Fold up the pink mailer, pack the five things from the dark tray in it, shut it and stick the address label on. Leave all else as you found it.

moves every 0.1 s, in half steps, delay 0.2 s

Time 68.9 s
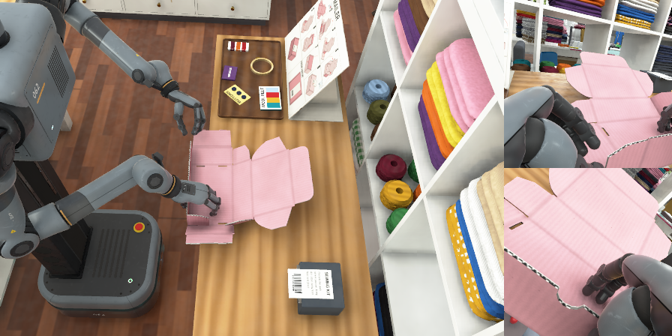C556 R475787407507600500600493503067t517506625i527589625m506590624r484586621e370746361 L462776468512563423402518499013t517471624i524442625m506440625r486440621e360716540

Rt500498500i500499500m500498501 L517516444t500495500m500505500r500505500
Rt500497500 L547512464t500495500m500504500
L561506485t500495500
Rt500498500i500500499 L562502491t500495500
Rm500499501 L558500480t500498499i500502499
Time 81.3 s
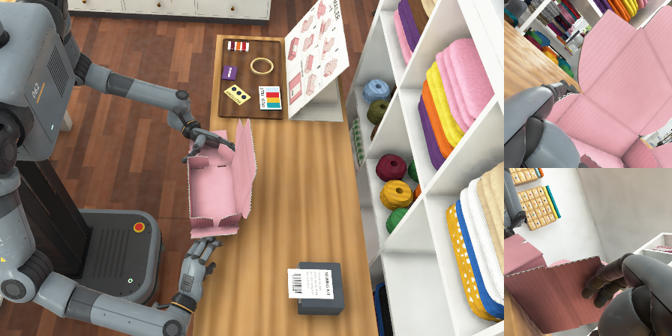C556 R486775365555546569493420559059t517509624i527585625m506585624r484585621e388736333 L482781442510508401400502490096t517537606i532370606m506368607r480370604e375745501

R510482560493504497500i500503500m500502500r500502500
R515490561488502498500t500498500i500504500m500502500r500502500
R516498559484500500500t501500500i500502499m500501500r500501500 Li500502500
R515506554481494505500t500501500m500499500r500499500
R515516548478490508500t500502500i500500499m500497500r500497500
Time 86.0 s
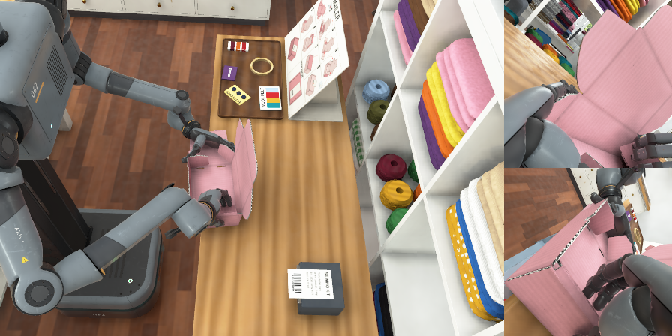C556 R492778394545589501489504599042t517524623i527584624m506580624r485573621e403722321 L482781441509508401400501491096t517537606i532370606m506368607r480370604e375745502

R504532473
R504530473
hold
hold
Li500504503r500501500
hold
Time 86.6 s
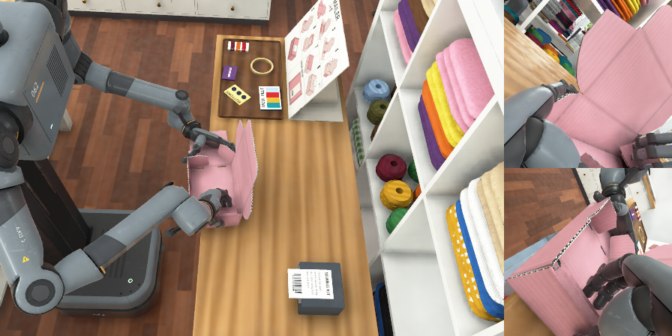C556 R492778393545589500489506599043t517524623i527586624m506582624r485573621e403722321 L482781441509508401400500491096t517537606i532370606m506368607r479368604e375745502

hold
Lt499497502
hold
hold
hold
hold
hold
hold
Li499505503
hold
hold
hold
hold
hold
hold
hold
hold
Li500504503
Lr500499500
hold
hold
hold
Lr500501500
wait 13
Lr500499500
Lt500497502
hold
hold
hold
Lr500501501
hold
hold
hold
hold
Lr500501500
hold
hold
Lr500500499
hold
Lr500499499
hold
Lr500499500
hold
hold
hold
hold
hold
hold
Li499504503
hold
hold
hold
hold
hold
hold
hold
hold
hold
Lr500500501
hold
hold
hold
Lr500501500
hold
hold
hold
hold
hold
Lr500500499
hold
hold
Lr500499500
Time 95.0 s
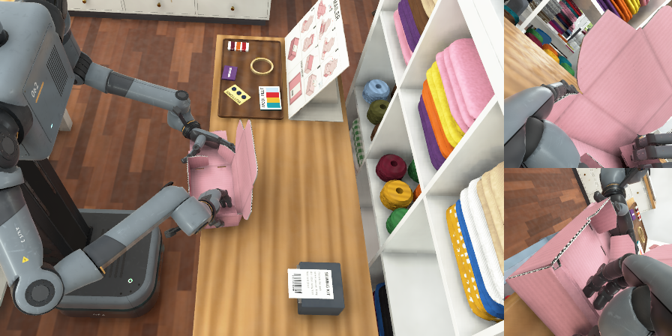C556 R492778393545589499489506599043t517524623i527585624m506582624r485573621e403722321 L482781441509508401400500491096t517537606i532370606m506368607r480370604e375745502

hold
hold
hold
hold
Li499505503
hold
hold
hold
Lt499496503
hold
hold
Li500504503
hold
hold
Lt500496503
hold
Lr500501500
hold
hold
hold
Lr500499500
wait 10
Li500504503
hold
hold
hold
R507524482506500505500
R506518487525498507500
R506510492533498507500
R508500499535498505500
R509492508535498505500t500498500i499493500r500502500 Li500503502
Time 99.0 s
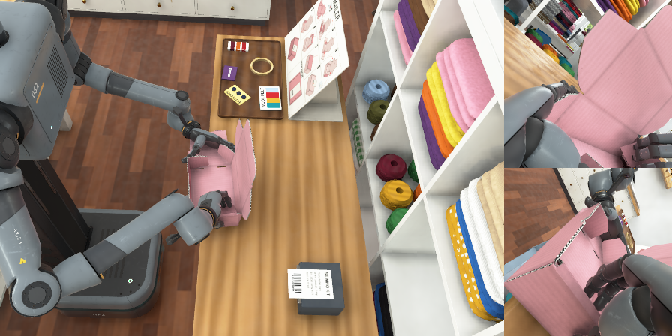C556 R492778393543590513488492599040t517524623i527583624m506579624r485573621e402722321 L482781441510508401400501490096t517537606i532371607m506368607r479369604e375745502

R508490512535500505500t500493500i500499500m500502500r499506500 Lt500498502i500502502m500503503r500503503
R507494511523500503500t500491500i500505500m500503500r499508500 Lt500499501i500501501m500505505r501505505
Rt500494500r499507500 Lm500505504
Rt499496500i500504500 Lt500499500i500501500m500506504r501506505
L500518500t500499501i500502501m500501500r501507505
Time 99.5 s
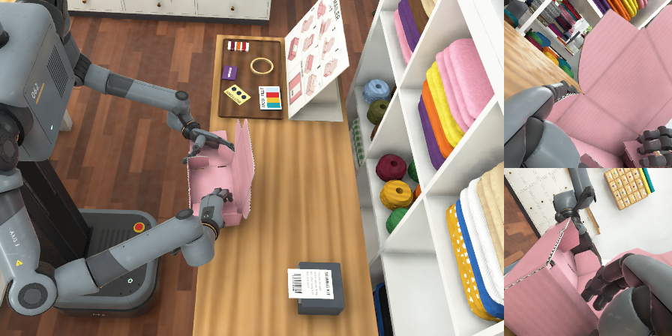C556 R492776395540584536488466593051t517513623i527580624m506581624r484580621e400725323 L482781441511508401401502490096t517537606i532371607m506372611r480371606e374745501

Lt500496503i500503502
Rt500501500 Li500504503m500500499
hold
R503502500 L498518499
hold
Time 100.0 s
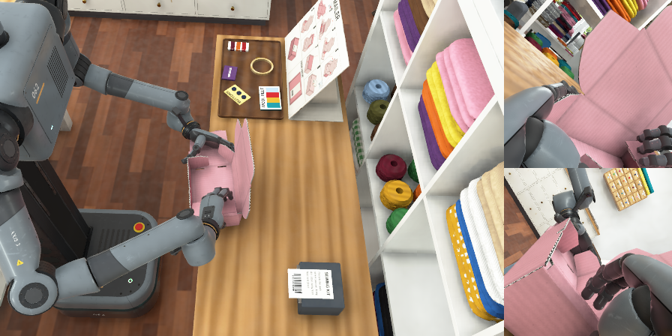C556 R493776396539584536488466593055t517510623i527583624m506581624r484582621e400725323 L482781441511508401401502489096t517537606i532372608m506375612r480375610e374745501

Rt500501500
Ri500499501
hold
hold
Rt500502500
hold
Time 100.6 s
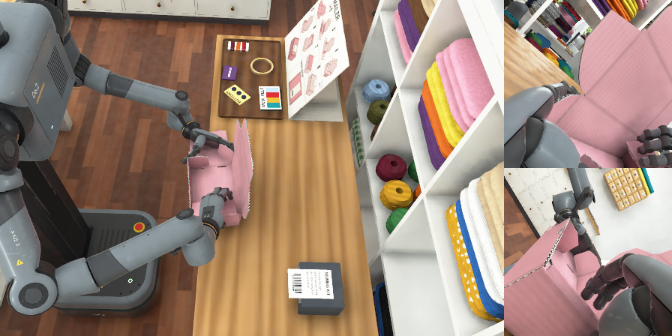C556 R492776396539584536488466593055t517511623i527583625m506581624r484582621e400725323 L482781441511508401401503489096t517537606i532373608m506375612r480376610e374745500

R502504501
hold
Ri500499499
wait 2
L500512500
L498508499
L498506499
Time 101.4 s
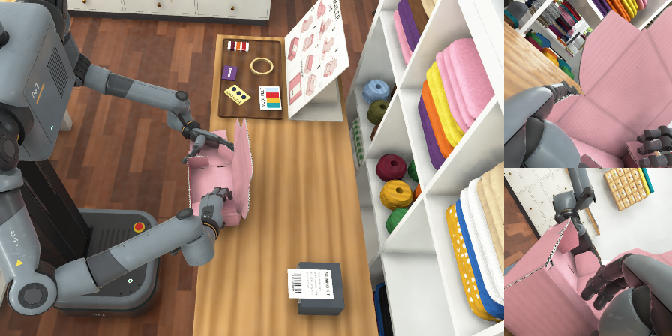C556 R492776396539584536488466593054t516511623i527582624m506581624r484582621e400725323 L482781441511508401401503489096t517537606i532373608m506375612r480376610e374745501

hold
L500508497
hold
hold
Rt501502501 Lt501496503m500499500r500501501
Lt501498502i500500499m500497499r500498498
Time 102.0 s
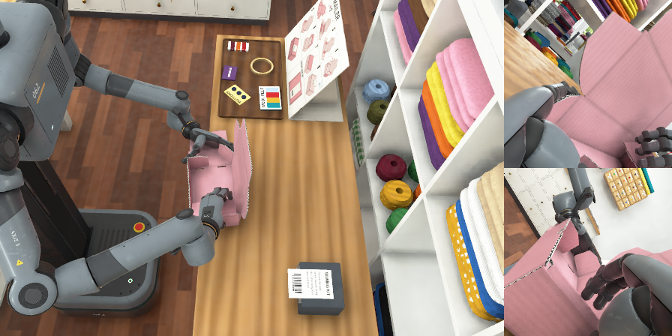C556 R492776396539585536488466593054t517511623i527582624m506581624r484582621e400725323 L482781441510506401401502490096t516537606i531373609m506375612r480377610e374745500

Ri500499501 L500504497t501500500i500498498m500495496r500496496
L500498497i500497498m500495496
L501494498m500505504r500504503
R502502501t500502499i500498499r500495500 Lm500504504r500504504
Rt500506499i500496499m500498500r501494500 Lm500505504r500504504
Rt501510499i500495499m500497500 Li500502501m500499499r500501501
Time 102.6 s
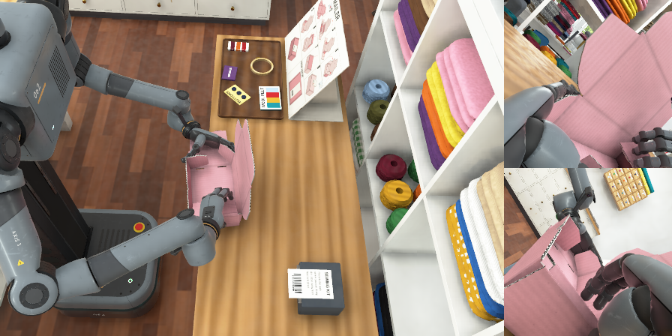C556 R493776396539585536488466593054t517511624i527582625m506581624r484582621e400725323 L482780441509505401400501491096t516537606i532369606m506373611r480376609e374745500

Rt501508499i500497500m500498500 Lt501496503i500503502m500500499
Ri500497500m500498500r500497500 Li500503502
Rt501504500i500498500 Lt501495504
Rt501503500i500499500 Lm500501501
Rt501502500 L500500497497500500500
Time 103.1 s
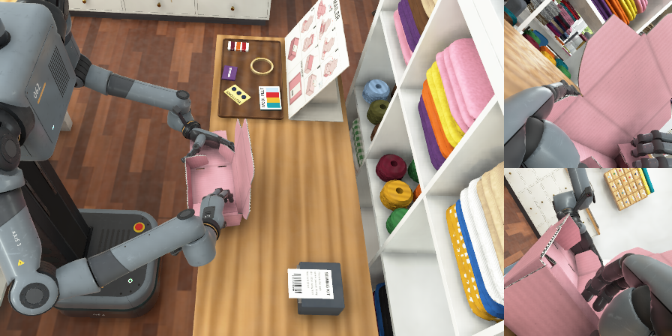C556 R493776395539585536488466593048t516514623i526579624m506579624r485575621e400725323 L482780441509503400400502491096t516537606i532371607m506375612r480378611e374745500

Rt501502500
Rt501502500m500501500
Rt501502500i500501500
Rt501502500
Lr500501500
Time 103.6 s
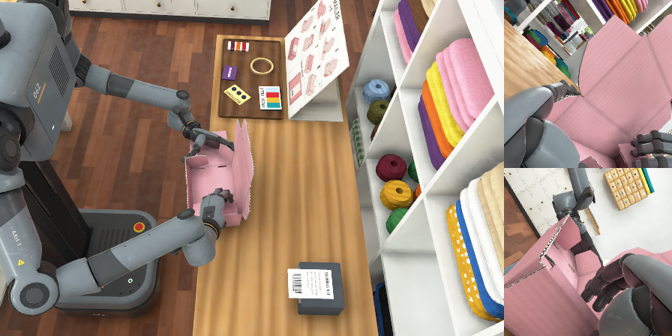C556 R493776396539585536488466593050t516512623i526579624m506578624r485574621e400725323 L482780441509503400400501491096t516536607i532371607m506375612r480378611e374745500

Rt501502500 L501500498
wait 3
Rt501501500
hold
hold
Rt501502500 L501500493497498500500
L502500488497494500500
L501500486498494499500
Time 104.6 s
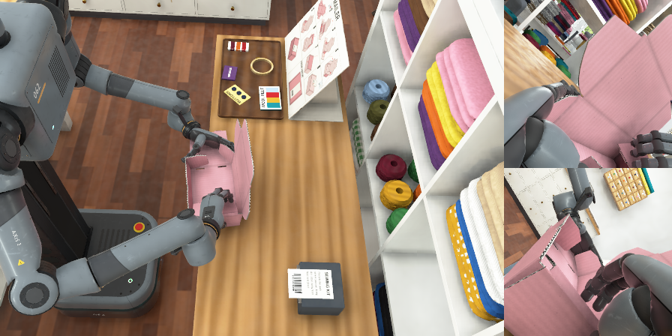C556 R493776396539585536488466593051t516511623i527579624m506579624r485574621e400725323 L482780441509503400400501491096t516536607i532371607m506375612r480379611e374745500

L503500484498494499500
hold
hold
hold
Lt501497502i500501500
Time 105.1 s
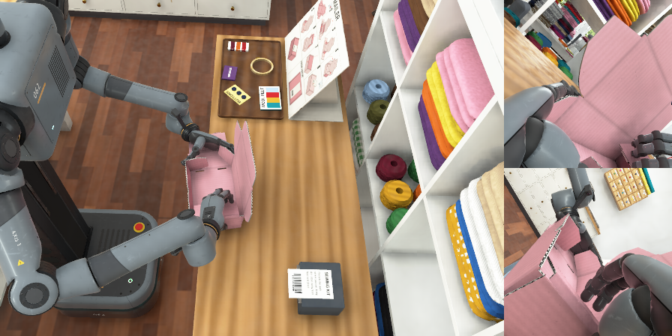C556 R493776395540585536488466593056t514506623i527579624m506579624r485574621e400725323 L482780439512504401401501488096t516537606i532372607m506376613r480379611e373745498

Lt501500500i500499500
L502500494t500500501m500499499r500499499
L503502493t500500501m500498499
L502504491t499500500i500501500r500499499
L503506490t500500499i500501500e503502493
L505506491496496499500t501500500i500501501m500505504r500503503e504502495
Li500500501
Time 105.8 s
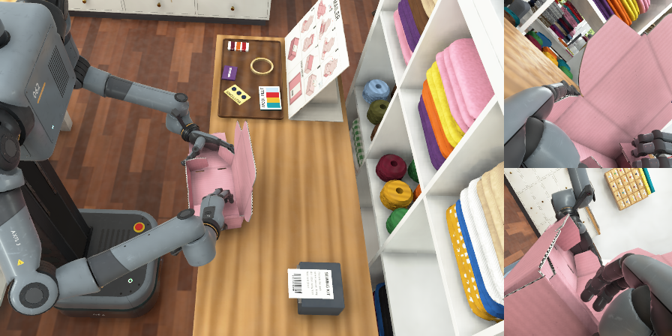C556 R493776395540585536488466593056t514506623i527579624m506579624r485574621e400725323 L482780439512504401401501488096t516537606i532370607m506374612r480378610e373745498

Rt503508500i500499500 Li500500499m500505504r500503503
Rt503510500i500498500m500499500 L502504491t501498502i500503502m500501500r500500501
Rt503511500 Lt500495504i500504503m500501500
hold
Rt503510500 Lm500502500
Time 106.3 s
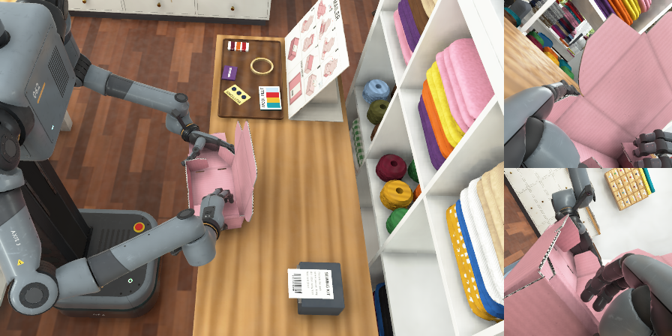C556 R493776395540585536488466593057t514506623i526579624m506579624r485574621e400725323 L483781439513505401401501487096t516537606i532371607m506377615r481380613e374745500

Rt503509500 Li500503502r500501500
Ri500500501m500501500
Rt503508500 Lt501494505i500503502m500502501
hold
R499500494513500500500t502504500i500500499 Lt501492506i500504502
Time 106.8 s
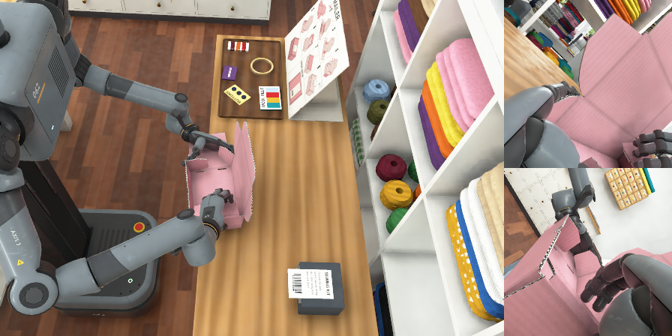C556 R493776395540585536488466593056t514506623i526579625m506578624r485574621e400725323 L483781439513505401401501487096t516537606i532372608m506377614r481380613e374745500

R503494477537500496500t500501500m500499500 Lm500503501
R502488466552502493500t500499500i500501500m500501500r500501500 Lt501491507i500504503
R499482463553508492500t500498500i500502500r500502500 Lt501490507i500504503
R499482473539508493500t500497500i500502500m500503500r500503500 Lt501490507i500505503m500503501
R500492487518504497500t500497500i500503500m500503500r500503500 Lt500488508i500506504m500505503r500502501
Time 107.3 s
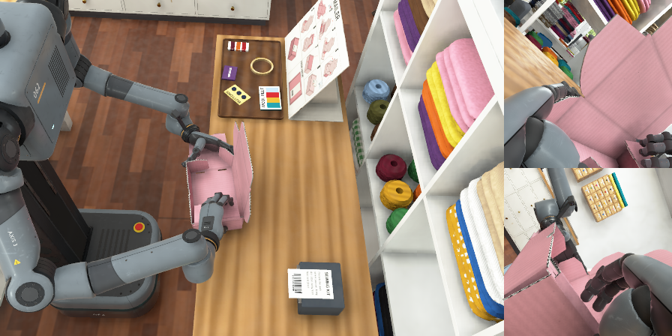C556 R493774392542573553487447584057t514506623i527579625m506579624r485574621e396729326 L483780438513504401401501487096t516536607i531374609m506378615r481380613e374745500

R503498497506502499500t501496500i501508500m500508500r499509500 Lt500487508i500507505m500507504r500503502
Rt502498500r499512500 Lt501487507i500507504r500504503
Rt503500501 Lt501493504i500503501m500504502r500502501
R501502498i500501500 Lt501498501i501499499r500503501
Li501497499m500502501
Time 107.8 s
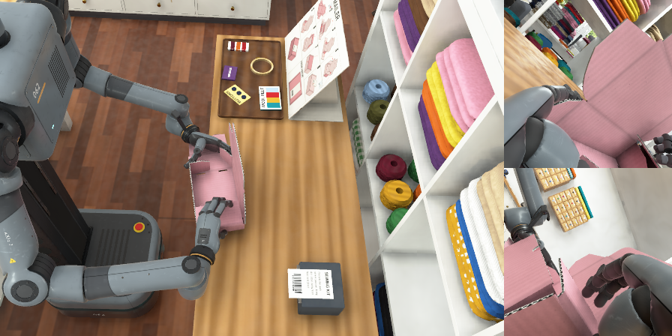C556 R493771389546561564488433573070t514501623i527587625m506587624r484584621e393733330 L483780438513504401401501487096t516529612i531381614m506381617r481381614e374745499

R500500500t501504500i500499500m500499500r500497500
Rt501508500i500496500m500498500r501494500 Li500501501m500502501r500501501
R500500500t501512500i500494500m500497500
hold
Ri500496500m500496500r500497500 Lr500503501
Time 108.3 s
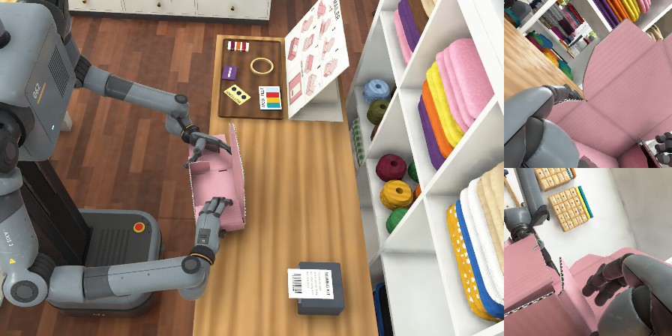C556 R493771388546562564488433573067t516503623i527587625m506587624r484586621e393733330 L483780438513504401401501487096t516531611i531379613m506381617r481382614e374745499

Ri500497500m500496500r501494500
Rt500494500i501506500m500504500r499506500
Rt500492500
Rt500492500
hold
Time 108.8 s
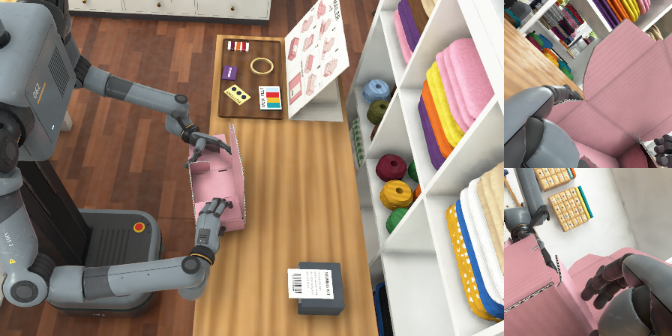C556 R492771388546562564488433573056t517510624i527583625m506583624r484581621e393733330 L483780438514504401401501486096t516531610i531379614m506381618r481382614e374745499

Rt501500500i500499500
R504502498500498500500t500504500i500498500m500499500
R508502496497496500500t500509500i500496500m500498500 L497506497m500501500r500501501
R511502493496496502500t500507500r501494500 Lt501498501r500501500
R512502492496494502500t500499500i500501500m500500501r500499500 L496506499t500500499i500499500m500501500r500501500
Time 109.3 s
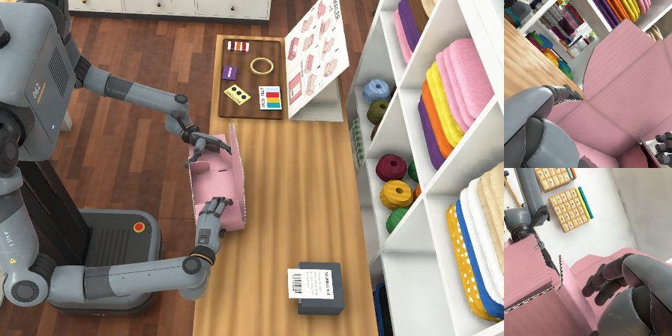C556 R493771388546562564487433573066t517505624i527587625m506588624r484588621e393733330 L483780438514504401401501487096t516531610i531379614m506381617r481382614e374745499

R511502493m500501500r500501500 Lt500501499i500499499m500499499r500500499
Ri500502500m500501500 Lt500502499i500498499m500499499r500499499
Rt500499500i500501500 Li500499499m500499499
hold
hold
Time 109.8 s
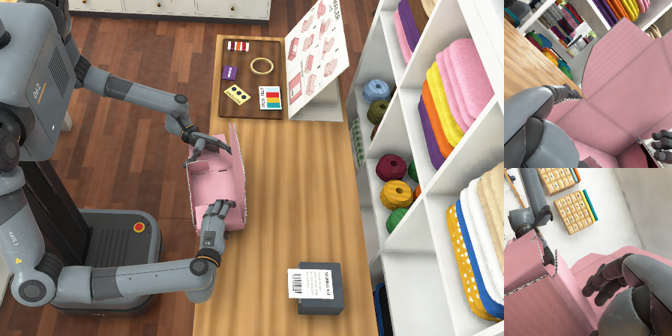C556 R495772387543563564486435574065t517506624i527588625m506588624r484587621e397731330 L483780438513504401401501487096t515534608i531377612m506379616r481380613e374745499

Li500501500
Lt501498502
R499498502 Lt501497502
Lm500501501
R502500501 Lt502498501i500499499
Lt501496503i500501501m500502501
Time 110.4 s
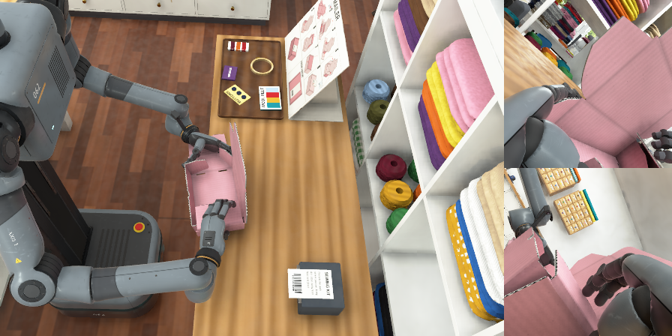C556 R495771387543563564486435574065t517506624i527588625m506588624r484588621e397731329 L483780438513504401401501487096t515535608i531377611m506378615r481380613e374745499

Ri500499500
Li500503502m500503501
R499500504 L500504500t501496503r500501501
R500500510 L503504500
R498502512 Lr500502501
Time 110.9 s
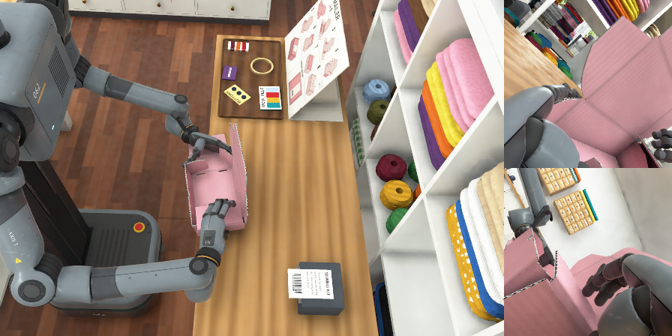C556 R495771387543563564486435574065t517506624i527587625m506588624r484588621e397731330 L483780438513504401401501487096t516534608i531377612m506378616r481380613e374745499

L502504501
Lr500502501
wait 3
Rt501501500
Lt500495503
hold
hold
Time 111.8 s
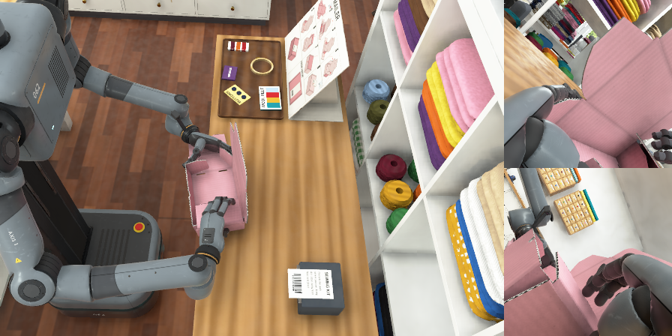C556 R494771389543563564486435574065t516506624i527587625m506588624r484588621e397732330 L483780438513504401401501487096t516534608i531378612m506379616r481381614e374745499

hold
L502504501
L502504504
Rt501501500 L502504507
L501504508
Lt501496503
L501504506
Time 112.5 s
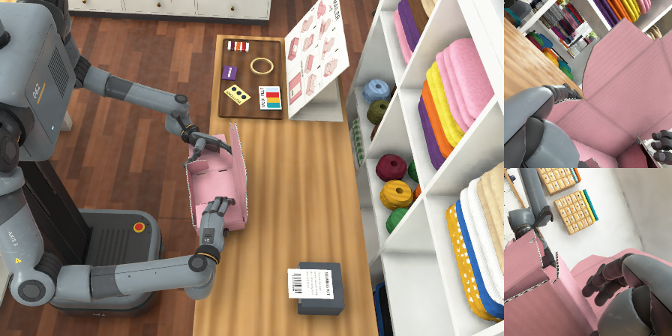C556 R494771389543563564486435574065t517506624i527587625m506588624r484588621e397732330 L483780438513504401401501487096t515533609i531378612m506379616r481381614e374745499

hold
Rt499500500 Lm500502501
R502500501 L501504506
hold
Ri500501500 Li500502502
R500500500 L501504506497502500500
L502504507
L501504508497504497500t502496503m500503501r500502501
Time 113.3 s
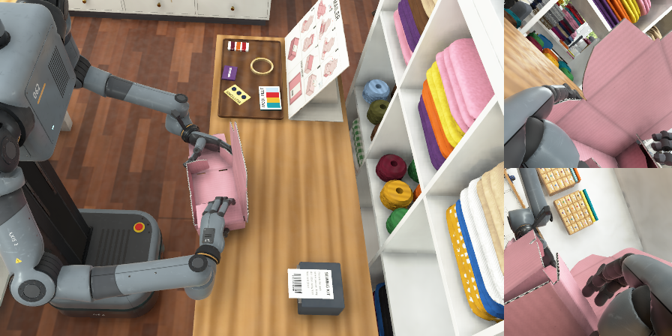C556 R495771389543563564486435574064t516506624i527587625m506588624r484588621e397732330 L483780439514503401401501486096t515532609i531378613m506380617r481381614e374745499

L501504508t502495503i500502501
Ri500499500 L501504508497504500500t501495504i500503502m500504502
L501504508t500494504r500502501
Li500503502m500504502
L501506506498502499500t500495504i500504502m500504502r500502501
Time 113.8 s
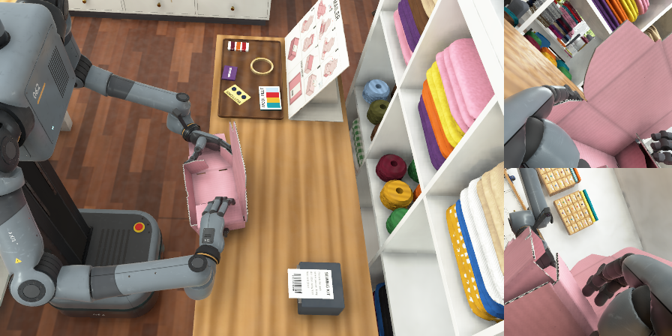C556 R494771389543563564486435574065t516506624i527588625m506588624r484588621e397732330 L483780440511503401401501489096t516529611i531379614m506381617r481382614e375745500

Lt500495504i500504502m500505502
Lt500494503i500505502r500502501
Lt500492503i500507503m500507502
Ri500499500 Lt500491504i500507504m500508503r500502501
Lt500491504i500507504r500502501
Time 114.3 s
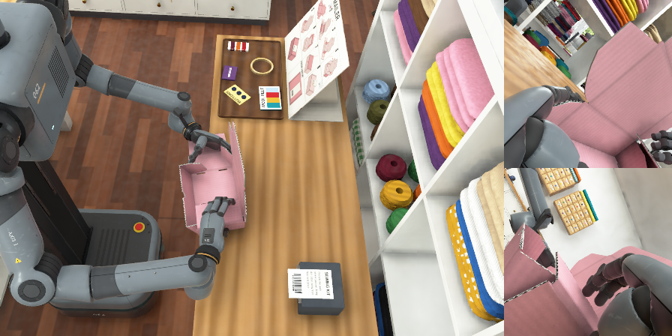C556 R494771389543563564486435574065t516506624i527588625m506588624r484588621e397732330 L483780440510503401401501490096t516522617i530383616m506383619r481384616e376745500

Lt500492503i500506503m500507502r500502501
L497504500t500493502i500506502m500506502r500502501
Lt500492502i499510504m500510504
Lt500491501r500502501
Lm500508503
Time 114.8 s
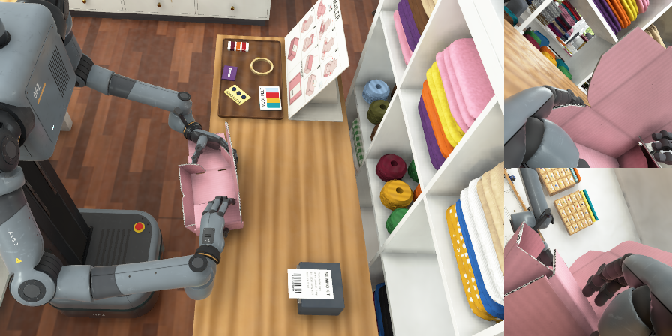C556 R494771389543563564486435574065t516506624i527587625m506588624r484588621e397732330 L484780440510503401401501490096t516511622i530389619m506388622r481386617e376745501

Lt500494501i500507503m500507502
Lm500507501r500501500
Lt500497501i500507503m500507501
Rt501500500i500499501 Lt500496501i500508503m500508501
L512504502t501489501i499511503m500510501
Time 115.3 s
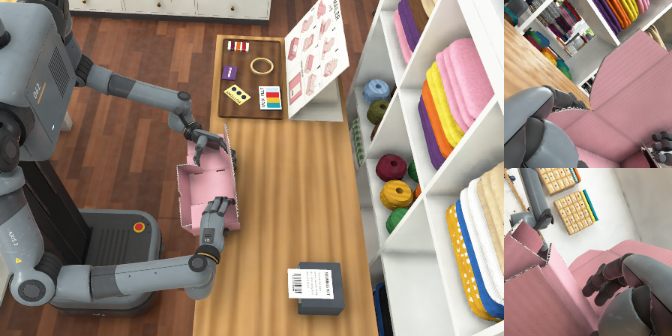C556 R494771389543563564486435574065t516506624i527587625m506588624r484588621e397732330 L484780441511503401401501489090t517501624i529395623m506394625r482389618e375745500

L532504505t501489501i499511503r500501500
L535502505t500499501i500502500m500500499r500497499
Rt500498500i500500499m500502500r500502500 L526502503t499525495i502484492m500482492r499490494
R499498492503502500500 L517502504t499540486i503474487m500472486r498485490
R492492478508504499500i500501500 L516500505t500538482i503475486m500473485r498484488
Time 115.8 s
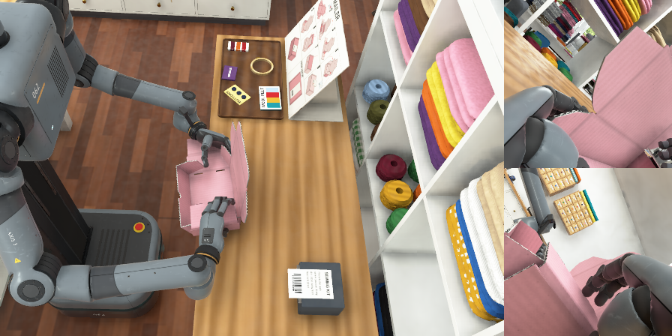C556 R494771389543563564486435574065t517506624i527588625m506588624r484588621e397732330 L488780441510503401401501490072t517491625i528403625m506402625r482389618e380745500

R488490470511506499500t500498500i500502500m500502500r500502500 L516500503t500525484i502482487
R488488467511506499500t500499500i500501500m500501500r500501500 L514500501t500517488m500493494
R486480463504504501500t500498500i500502500m500502500r500502500e480490481 L512500502t499513490
R487470456495500503500t500499500m500501500r500501500e483474463 Li500499499m500499499
R484460451487496507500t500498500i500502500m500502500r500502500 L501496514
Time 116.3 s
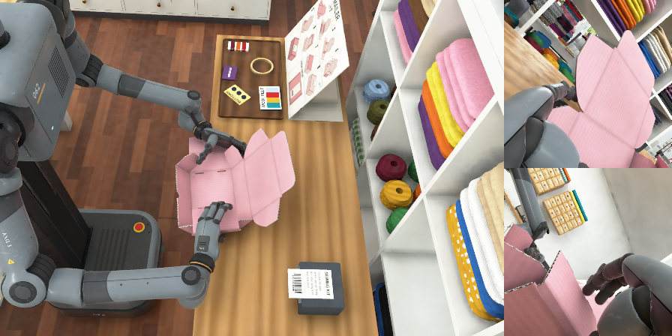C556 R492769383546558567488430570070t517504624i527590625m506590624r484590621e392732329 L492780442511504401401500489096t517532612i532371607m506370608r480370604e384745500

R481454451484496513500m500501500 L499488530
R475448461482508535500 L495486547
R465446479481526562500 L491492562
R465456502481542562500 L488494565e490492531
R471470523482552547500e466386437 L491496562
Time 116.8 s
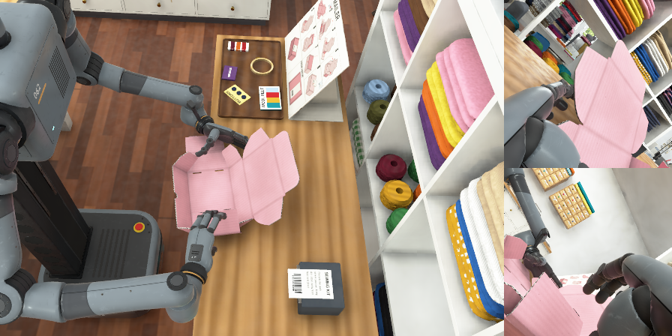C556 R487758370538572559499437578073t517502624i528592625m506592624r483592621e386722316 L493778448510503401401501490096t517536607i532370606m506369607r480370604e383745503

R479480532486552533500m500501500e492372447 L493496553501500498500t500497502i500504504m500504504r500504504
R487488528490538518500e511390465 L493492531507502498500t500494506i499509508m500510508r501509508
R496498517494526508500e514430483 L494490511511502499500t500489509i499511510m500513510r501512510
R499502514496522505500 L496488502513502497500t500489507i499512509m500513509r501513509
R494498523497516503500 L493488502514502496500t500488507i498514509m500512508r501513508
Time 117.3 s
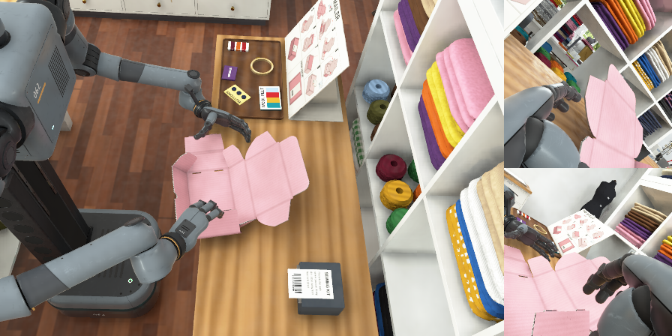C556 R480751374524591535551458575074t517502624i528592625m506592624r483592621e381691301 L490777462510503401400502490096t517535608i532372608m506371610r480372606e381742510

R494496526497516503500e481544508 L493488502515502497500t500491504i498514508m500512507r501513506
R495498522496520505500e465576518 L493488505515504497500i499513505m500512504r501512504
R498498519493520505500e464588528 L495486503514504496500t500497501i499513503m500512502r501511502
R500500516493520505500e469588534 L493488502514502496500t500495502m500511500r501510501
R494502529491528508500e475602549 L491484505522504495500t500493503i499509500m500512500r501512500
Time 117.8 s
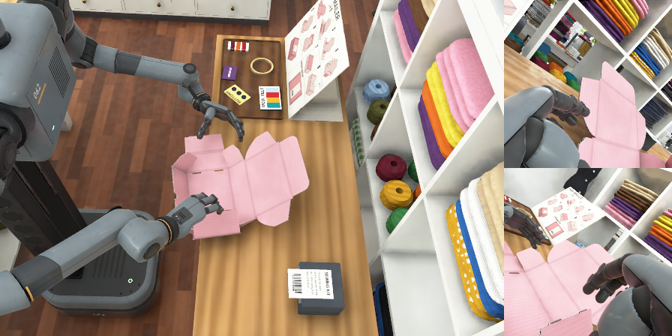C556 R478751380525593527567464564074t517501624i528592625m506593624r483592621e379695302 L489774463507518402400506494096t517518619i529395624m506393624r482394620e378740516

R487504554487542516500 L485470509536506491500t499489503i499512500m500512500r501512500
R481504574485552521500 L481460510546508488500t499491502i499512500m500512500r501511500
R472508591484552526500 L481462505553512486500t500492501i499512500m500512500r501512500
R467510594486548530500 L484464495557516484500t500490500i499512500m500512500r501512500
R479508560492528519500 L492470478549528484500t500487500i499510500m500511500r501510500
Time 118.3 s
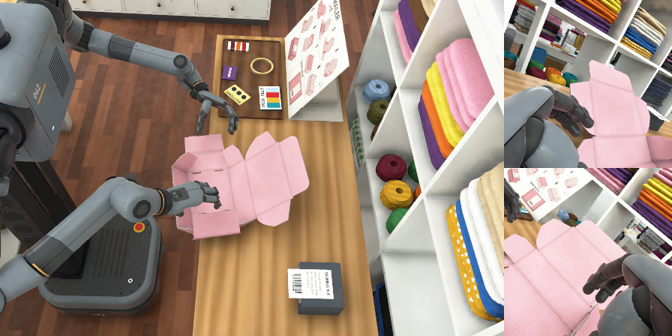C556 R475752390519598510589479541074t517501624i528592625m506593624r483592621e376725319 L485768465504543410401514502077t517507623i527413625m506413624r484413621e375732528

L499478463542542483500t500487500i500505500m500505500r500505500
R497502500499500502500 L502484453539548483500t500487500i500503500m500503500r500503500
L504490447538550485500t500487500
L507492447538550485500t500497500i500503500m500502500
L507494447538550485500t501487498i499509498m500505499
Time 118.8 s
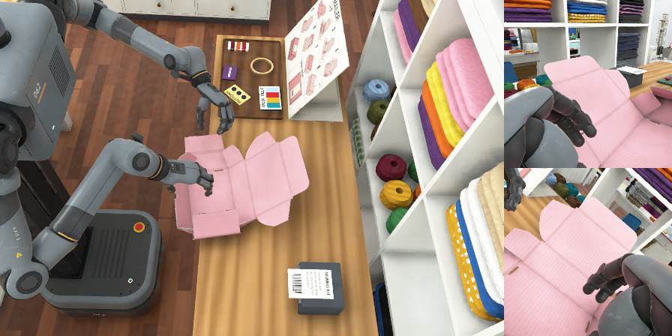C556 R470754403507600501598493519074t517501624i528592625m506593624r483592621e385737334 L483762459491578439411521540047t517489623i526426625m506426624r485426621e387721539

L506496445537548483500t500497500i500499500m500499500
L505496443536550481500t500491499i500502500m500501500
L508500442533550478500t500502501i500495501m500498501
L510504444527552476500
L510506444523552475500
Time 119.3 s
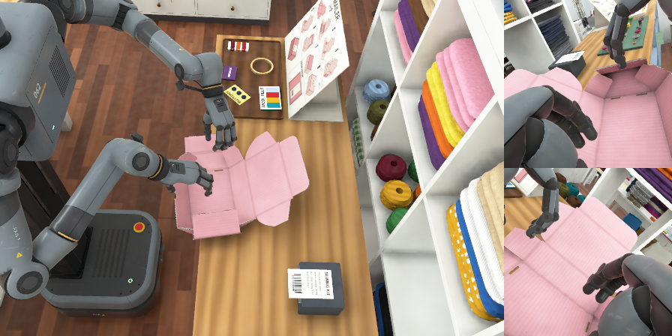C556 R470754403506600501598493520074t517501624i528592625m506593624r483592621e385737334 L484761445485596477443511582032t517477623i526430624m506428624r485427621e411718534

L509508448520550475500m500499500
R500500500 L507504467513532484500
hold
hold
hold
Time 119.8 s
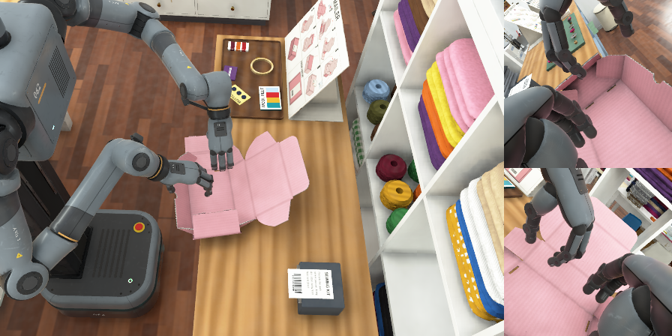C556 R470754402506600501598493520074t517501624i528592625m506593624r483592621e385737334 L487763432501600501485500599036t517479624i526427625m506427625r485427621e428715523

hold
hold
hold
R500500497 L498498499
hold
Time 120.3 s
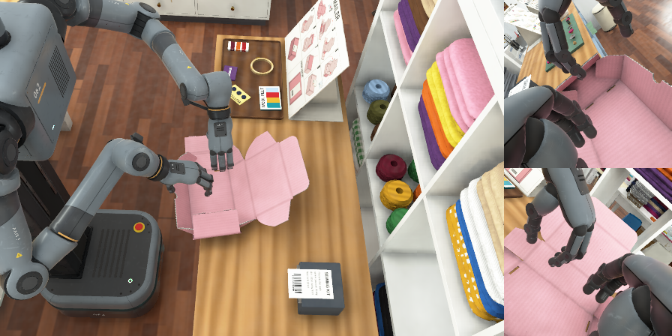C556 R470754403506600501598493520074t517501624i528592625m506593624r483592621e385737334 L487763432501600500485500599036t517479624i526427625m506427625r485427621e428715523

L497498500
hold
hold
R482522506499502502500 L501536498
R464546512499504504500 L501572498501498498500
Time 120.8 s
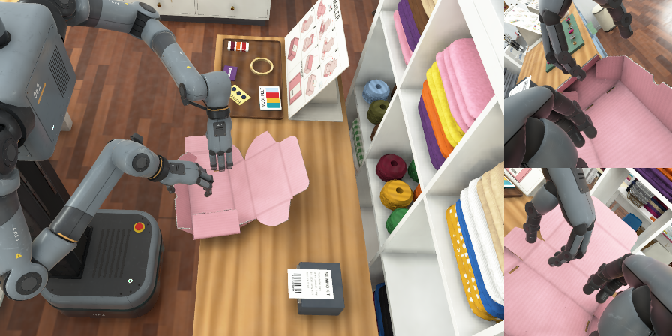C556 R470754402506600501598493520074t517501624i528592625m506593624r483592621e385736334 L486763432501600500485500599036t517479624i526427625m506427625r485427621e428715523

R463560514500504503500 L498584499
R471566510499504502500 L498578499498498499500
R487576507 L500566500
R501580506e487500503 L500550500
R512572504 L500542500
